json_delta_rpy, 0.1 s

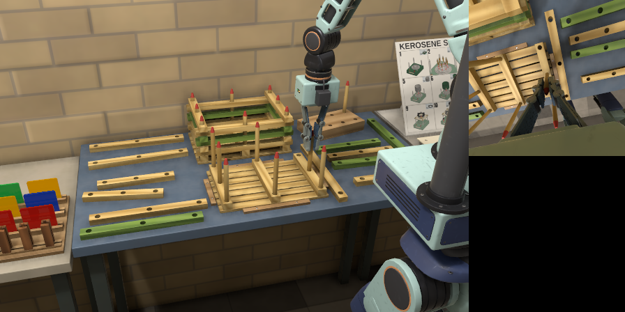R 382 187 116, 1 1 -100, 1 -100 -1, 11. Base. Camera -641 627 726, 84 -19 -51, -22 -97 -1

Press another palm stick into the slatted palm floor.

{"arm": {"grip": 0.00}}
